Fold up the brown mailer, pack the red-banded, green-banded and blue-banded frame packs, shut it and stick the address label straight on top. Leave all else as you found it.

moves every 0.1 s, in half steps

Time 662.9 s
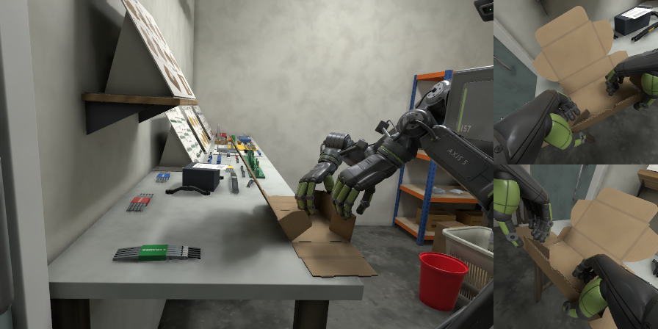C510 R554565448509594466413491452052t515513624i521579626m504581625r488577621l473578609e618545533 L562552418501598521599496510028t515476624i521430625m504434625r487430622l473428610e616538347

R499408510497504497500t500498500i500504500m500502500r500505500l500508500 L485462518497502503500m500498500
R493418521494508498500t500488500i500513500m500512500r500516500l500514499 L473482529496502505500m500497500
R487446534491514497500t500489500r500516500 L470494532
R491478527 L483498520499500502500
Rl500503499 L496500505499500502500
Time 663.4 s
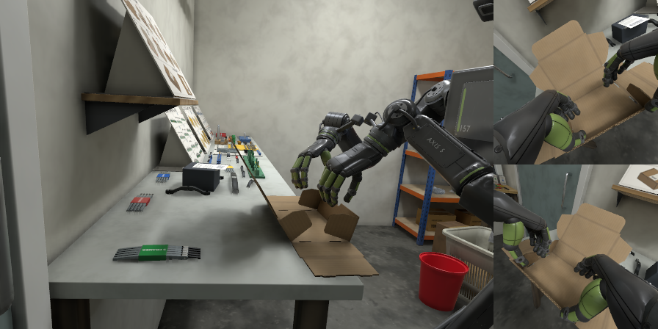C510 R551551454508592461409490459075t515502624i521591626m504592625r487592622l473591608e615540536 L557549424500598519600499509030t515475624i521430625m504431625r487430622l473428610e609536354

R503498499i500501500l500503499
hold
L503498499
R500494506498502499500 L499498504
R494486517496508501500 L490498511499502502500
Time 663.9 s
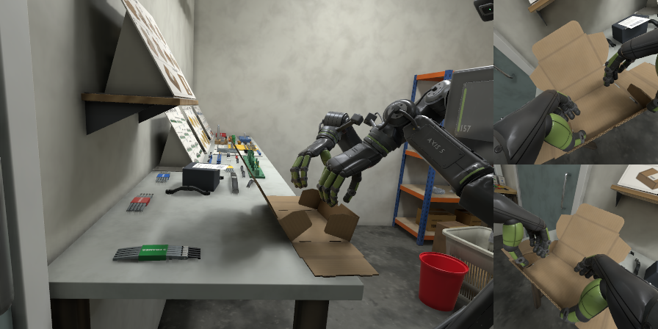C510 R551550455508591460409490461076t515501624i521592626m504592625r487593621l472594607e615540537 L556549425499598519600499509030t515475624i521430625m504431625r487430622l473428610e609536354

R486480535490514499500 L479500520496502505500
R478476554485522495500 L468500532496502505500
R468478565482526492500 L463504541496502505500
R462482563480524491500 L463510541496502505500
R455490554477518494500 L467524537498500506500
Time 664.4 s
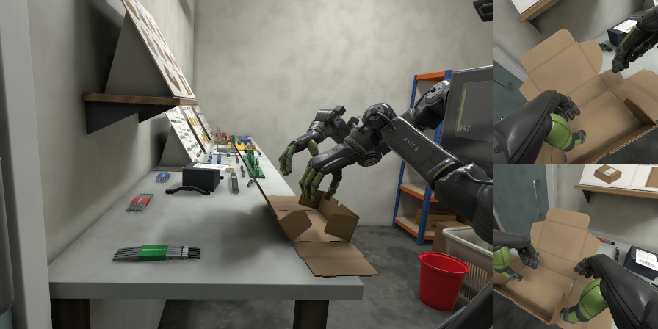C510 R543544469503583445402491481076t515501624i521592626m504592625r487593621l472594607e620538543 L546551434495599516600504507030t515475624i521430625m504430625r487430622l473428610e604535362

R446498543473514498500 L474546534499500504500
R437504532472508501500 L482560528
R430512521469504504500 L487564519
R425516515466502506500 L492554512501500503500
R424518513466500506500 L499542504e510510501
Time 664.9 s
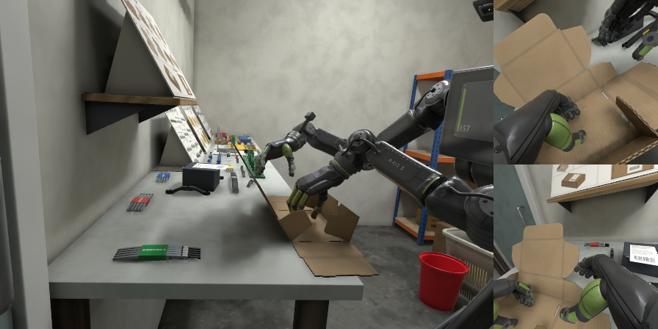C510 R523547476499564423402485489076t515501624i521592626m504592625r487593621l472594607e618541539 L542566440494599515600505507030t515475624i521430625m504430625r487430622l473428610e606539369

R422516514466500506500 L503532499e508506496
R422518514466502506500 L503532497
R440516510475502506500 L503538497t501500500
R470508501 L502538494
R490502499497500501500
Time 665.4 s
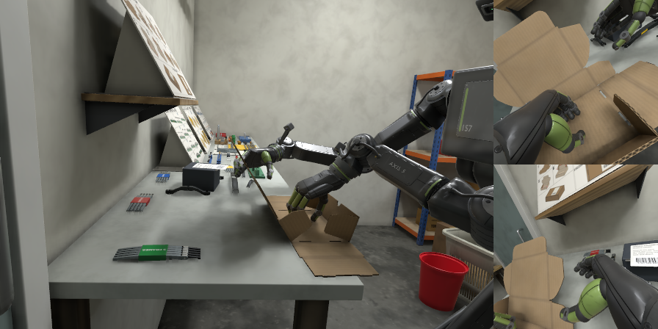C510 R509549478496546411403479493076t515501624i521592626m504592625r487593621l472594607e609541526 L542567441493598516600506506029t514475623i521430625m504431625r487430622l473428610e606540369

Lt502493500i500504500m500502500
Lt503485497i499508498m500504499
Lt503479495i499510498m500505499
Lt503481495
Lt502489498i500502500
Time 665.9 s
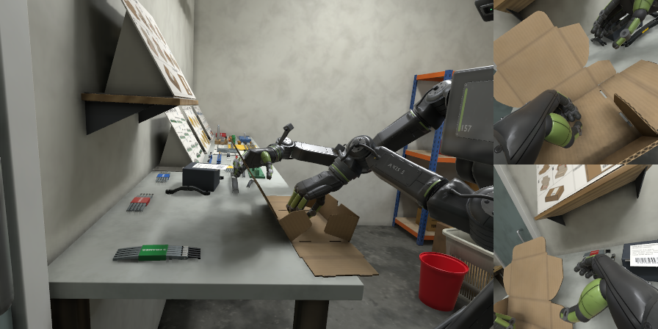C510 R509550479496546411403479494076t515501624i521592626m504592625r487593621l472594607e608542526 L541568441492599515600507506003t516457619i520441623m504438622r488434619l473428610e606540369

R497502497 Lt499517505i501491502m500492504
Li501489503m499490505
Lt499518504i501489502m499488505r500495503
Lt499519504i500492501m499487505r500494503
Lt498520504m499486505r500494503
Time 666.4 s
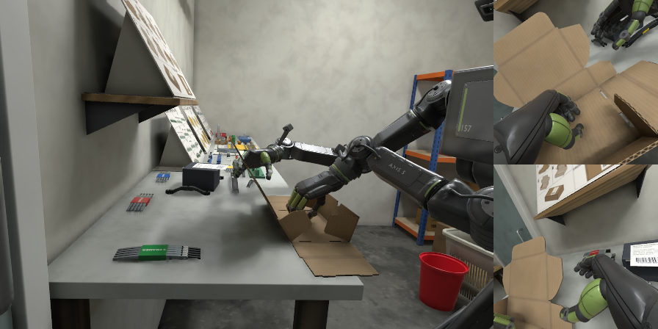C510 R509550478496546411403479493076t515501624i521592626m504592625r487593621l472594607e608541526 L541568441491598515599508507017t516464621i521428626m504436623r488433620l473428610e606540369

R494502498 Lt498522504i500501500m500485505r499493503
R473522493501498498500 Lt498524505i500503500m500485506r499492503
R451544488500494500500 Lt498525504m500485505
R451550477500492500500 Lt498526504m500487505r499492502
R464540469502494501500 Lt498527503m500487504
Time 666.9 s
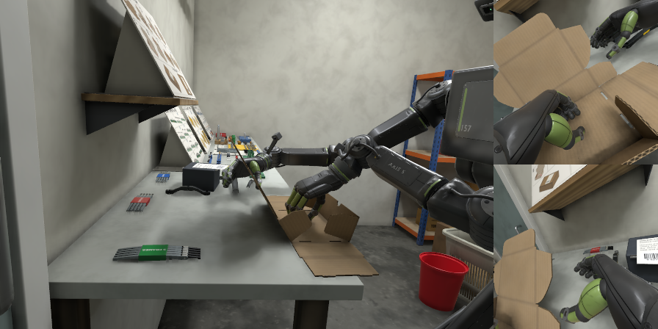C510 R500558475500545411403479489076t515501624i521592626m504592625r487593621l472594607e598535517 L541567441491598516599508507024t516469623i521430626m504430625r487427623l473428610e606540369

R488524460503498499500 Lt498527502
R513510456 L512538496t498527502r500499500
R532498468501500496500 Lt497528502r500500499
R543488485501500492500 Lt497529501m499490503r500501499
R549490497503500486500 Lt497530501r501503499
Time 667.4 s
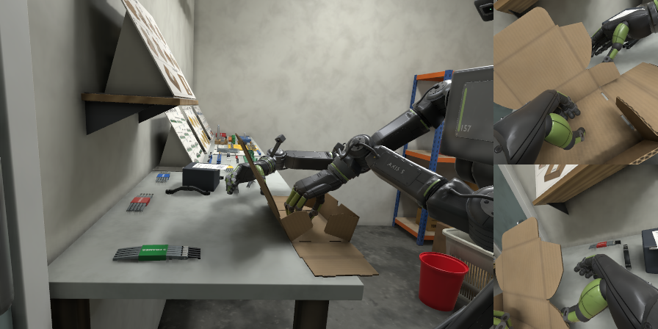C510 R506559468503547412402484488075t515502624i521592626m504592625r487593621l472594607e601540516 L540567441491598516599508507026t516471623i521430626m504429626r487426622l473428610e606540369

R551496500501500484500 Lt497531501m499491503r501504499
R549502493501500479500 Lt497531501
R546504483500500475500t501497500 Lm499492503
R535504470496500473500t502496500 Lt497531501
R525504462492500472500t502496500 Lt497531500m500493502
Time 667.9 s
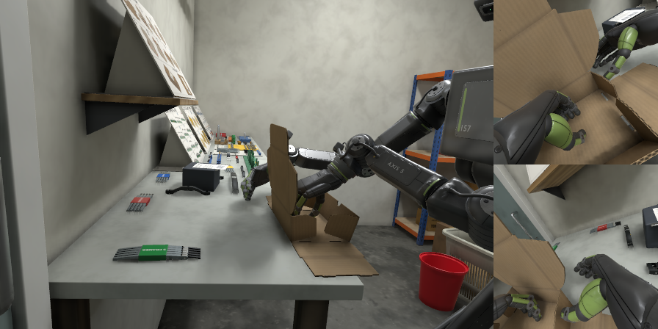C510 R518560464512544411401505489075t514502625i521592626m504592625r487593621l472594607e610544523 L540567441491598516599508507030t515475624i521430626m503428627r488430621l473428610e606540369

R514502471492500480500t502497500 Lm500494502
R504500487
Lt497529500m500496502
Lm500496501
Lt497528500
R501498498 Lm500497501
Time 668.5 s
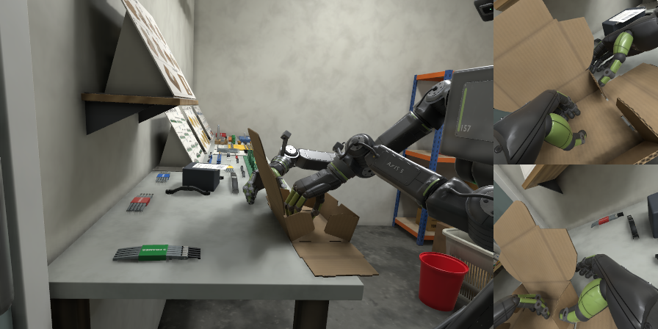C510 R519560461515540410401511488077t516500625i521592626m504592625r487593621l472594607e610545522 L540567441492598516600507507031t515475624i521430626m504428627r488430621l473428610e606540369

R503496499 Lt497527500
R505494497t500501500 Lm500498501
Rt500501499 Lt497526499m500499500
hold
Lm500500499
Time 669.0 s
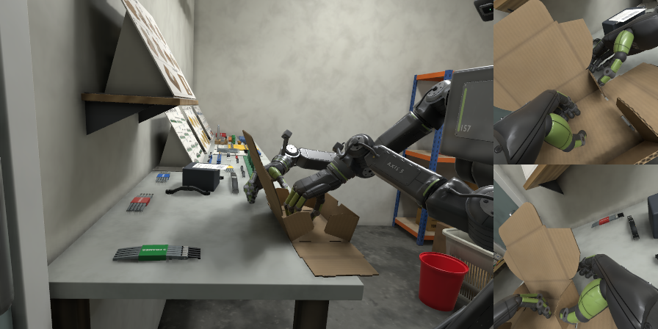C510 R519560461515540410401510488076t516501624i521592626m504592625r487593621l472594607e610545522 L540567441492598516600507507032t515476623i521430626m504428626r488430621l473428610e606540369

Lt497523501m500501501
Rt499508501i500496500m500495501r500495500l500496502 Lt497522501m500501501
R506500494496500501500 Lt497521501m500502501
R511502487492500499500i500496500m500495500r500495500 Lt497520502
R514502484492502499500t500504500i500496500m500495500r500495500l500494501 Lt497519502m500502501
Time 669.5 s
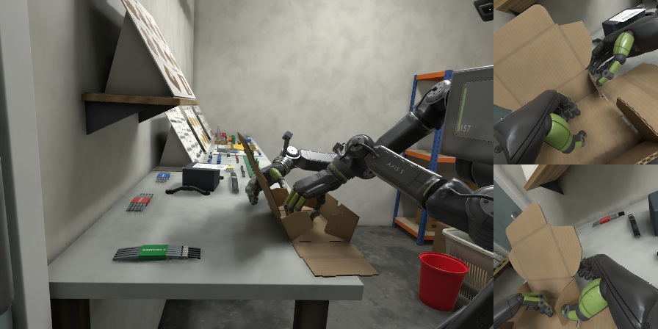C510 R520560460515538409401510488065t515508625i521588626m504587626r487588621l472590609e611546522 L540567441491598516599508507032t516477623i521430626m504428625r488430621l473428610e606540369

R513500485492502499500t500503500i500496500m500495500r500495500 Lt497518502m500503501
R512500489494500498500t500503500i500496500m500495500r500495500l500495500 Lt497518501
R508498494t500504500i500496500m500495500r500495500l500497500 Lt497517501m500504500
R508498496499500497500t501504500i500496500m500495500r500495500l500497500
R509498497t501504500i500495500m500495500r500495500l500496500 Lt496516502m499504500
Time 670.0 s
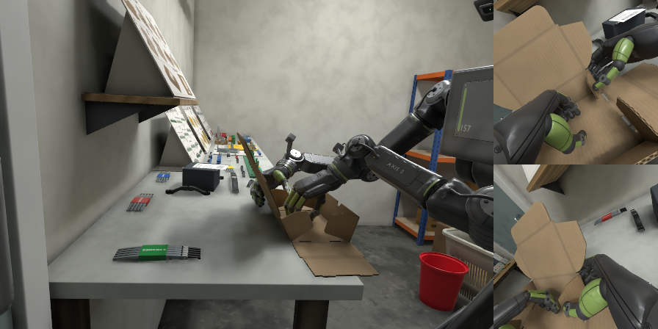C510 R523560458515533407401511488052t514513624i521582626m504579626r488580621l472582610e614548521 L540567441491598516599508507032t516476623i521430626m504428626r488430621l473428610e606540369

R509496497499500497500t501504500i500499500m500495500r500495500 Lt496515502m499505500
R508496496t500504500m500494500r500495500l500497500
R508498496501500498500t500504500m500499500r500495500l500496500
R508498496499500496500t500504500r500495500 Lt497514502m500506499
R506498489t501505500r500495500l500496500 Lm500507499
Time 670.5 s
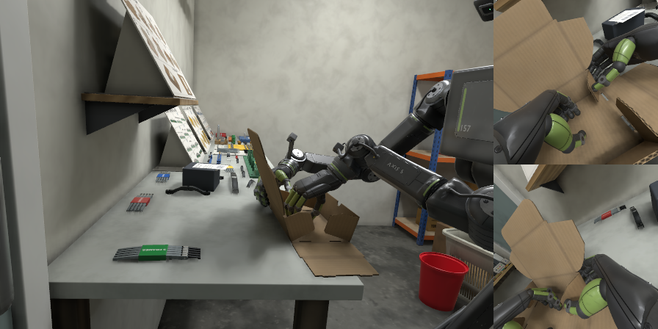C510 R525560457515532407402513488046t514517624i521581626m504577626r487573622l472576610e615548522 L540567441491598516599508507031t515476623i521430626m503428626r488430621l473428610e606540369

R503496484499500497500t501505500r500500499l500496500 Lt497513503
R502496480499500497500t501505500i500501500l500496500
R501496479499500497500t501505500l500496500 Lm501502500
R499496478t501506499i500496500m500496499r500499500l500502500e492496497 Lm501500500
R499498478499500497500t502520494i500487498m500491497r500497500 Lt497518502m500497500
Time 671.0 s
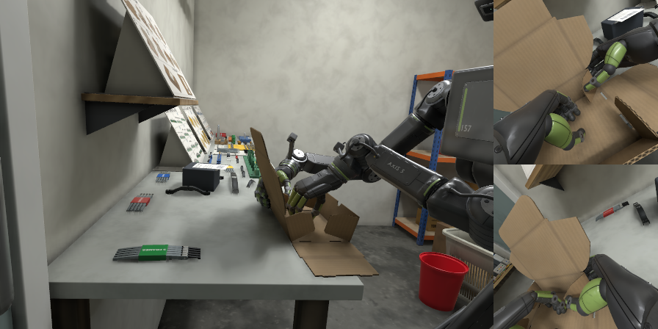C510 R525559453516531406402515488039t515524624i521581626m504576626r487574621l472572610e614548521 L541567441493598517600506506024t515472624i521430626m504435625r488430621l473428610e606540369

R499498478t503533487i500479496m501488496r500496500 Lm500496500
R501498479499500497500t503530487i500482496m501488497r500496500l500500499 Lt498519502
Rt502519492i499484496m501486497r500496500l500498500
R500496494t501511496i499486496m500487497r500496499 Lt498519502
Ri500486496m500487496r501496499l500497500 Lt498520502
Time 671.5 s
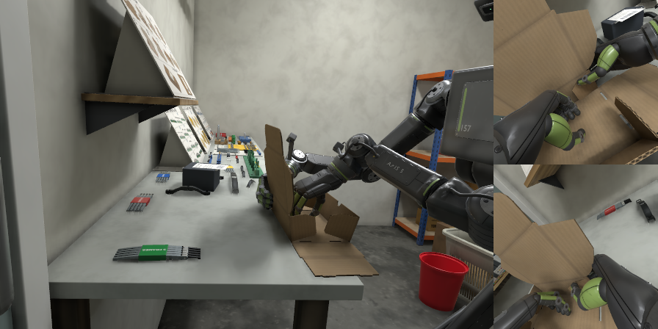C510 R524559451516530406402517489002t516547617i520565623m504565623r487567621l472573609e613548520 L541567441493598517600506506027t515473624i521430626m504431625r488430621l473428610e606540369

Rt502514494i500485496m500487496r501497500
R503498492t502515493m500486495l500498500
Rt502516493i500485495m501486495r500498500l500498500 Lt499520502
R503498491t502517492i500484494m501485494r500496499l500498500 Lt499521502
Rt502517492l501498500
hold
Ri499484494m500485494l500498500 Lt499521501
hold
Lt499521501
Rt502517492r500496499l500498500 Lt499521502
hold
Lm500499501
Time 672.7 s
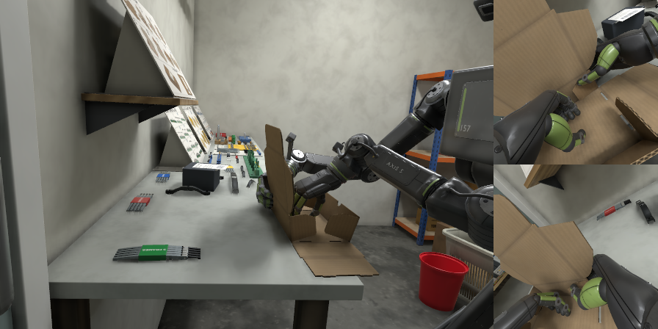C510 R524559451516530406402517489002t515546619i521563624m503563624r488564621l472565609e613548520 L541567441493598516600506506028t515474623i521430626m504431625r488430621l473428610e606540369

R507500492499498508500t501517493i500484494m502484493r500496499l500498500
R511500493498498518500
R513498494497498522500
R510498495497500522500i499483494r500495498l501498500 Lt499521502
R510498495497500522500
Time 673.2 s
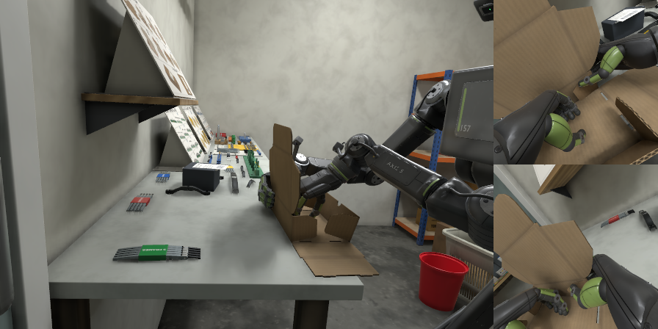C510 R525559451511531406401502489002t516546620i521563624m505562625r487562621l472563609e617551519 L541567441493598516600506507028t515474624i521430626m504431625r488430621l473428610e606540369

R510498495499498523500
R509498497498498525500l500498500
R508498496497500522500
R507502498497500516500t500519492i499482493m500484493r501497499 Lm499498501
R505506497
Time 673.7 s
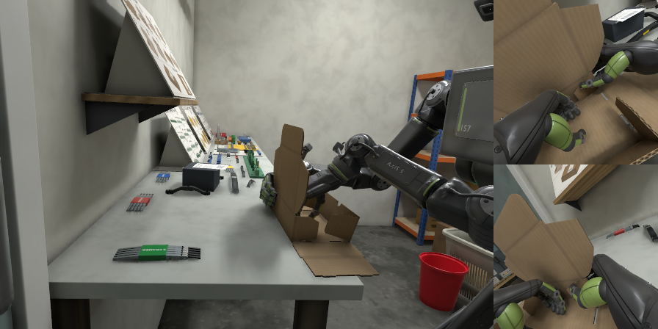C510 R526560452506530405402482489001t516546620i521563625m504561625r488560620l473560609e621554516 L541567441493598517600506506028t515474624i521430626m504431625r488430621l473428610e606540369

R503512497499500504500
R504516495t499517492i500480492m501484492l500499500
R504516495
R504516495
Rt497517491m501484491l500501500
Lt499522502
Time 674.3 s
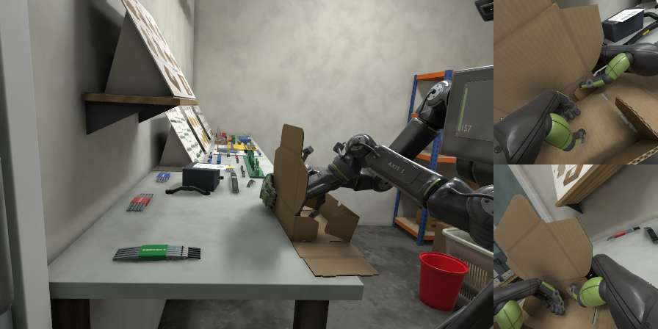C510 R526560452504529404403480489001t517546621i521563625m503561625r488560620l473560609e621555514 L541567441492598516600507506028t515474624i521430626m504431625r488430621l473428610e606540369

hold
R503518497
R501520498503498497500
R501522498 Lt499523501
R501524498 L510536495
L508524496499500497500m500499500
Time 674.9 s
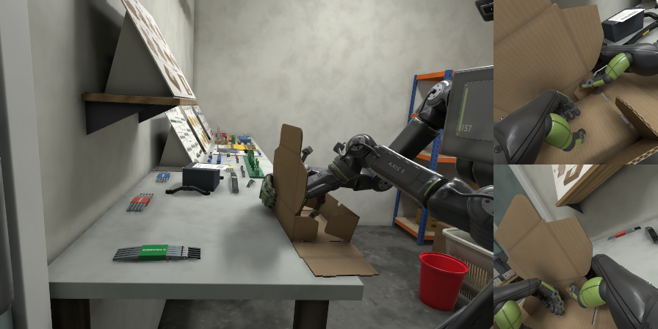C510 R526560452505529404403479489001t518546620i521563625m503560625r488559619l473560609e620555514 L541567441492598516600507506028t516474623i521430626m504431625r488430621l473428610e606540369

Rt495517492r500497499l500499500 L506508496
Rt502525485i499482493m501490496r500500501 L508486496500500500500
L509462497
L513432494t500495501m500501500
Rt499521488i498479492r500498500l500501500 L520416490t501484500
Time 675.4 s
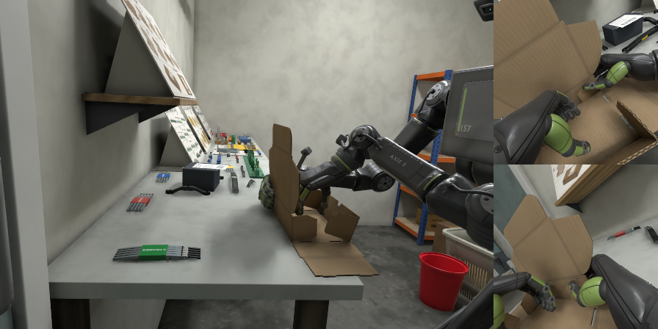C510 R525561452505529404403479489000t521549619i522566625m503561625r488560620l473559609e620555514 L542560440493598516600506506048t514494625i521430626m504430625r488430621l473428610e605538368

L525414489t501483500e478470491
Rm501488494r500497499 L523418489t500489499
L515448492500500500500
hold
Lt500499500
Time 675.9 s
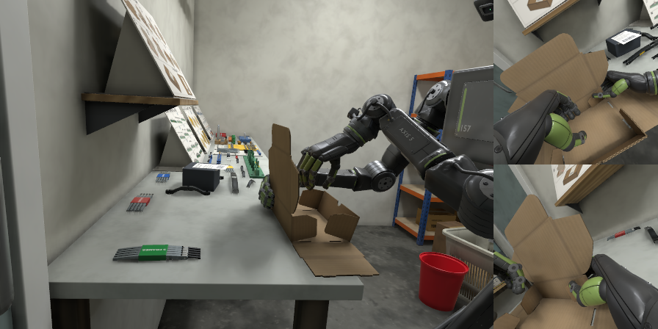C510 R525561452505529404403479489000t521550619i520566625m503562625r488559620l473560609e620555514 L547544438492598516600507506031t515477625i521430626m504431625r488430621l473428610e601533367

hold
Rt497519489i500478492l500499500
hold
L503496499
hold
R507518498 L503498499
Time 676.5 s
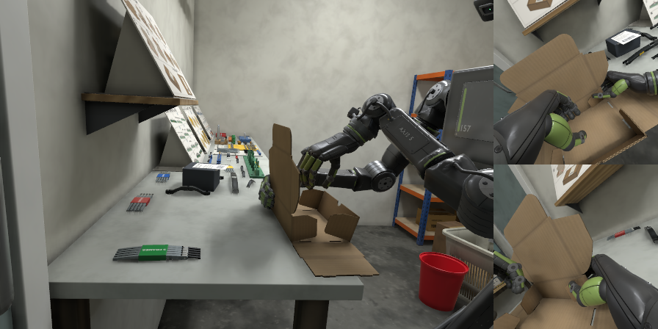C510 R526561452505529404403479489000t521549619i522566625m504562625r488559620l472559609e620555514 L547544438492598516600507506030t515476625i521430626m504431625r488430621l473428610e601533367

hold
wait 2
R509518499503500503500 L525500464501504504500
R509518499502500507500 L549500428499508510500
R509518499503500505500 L559500410498510512500
Rt495519489m501487494l500501500 L559500412498510512500
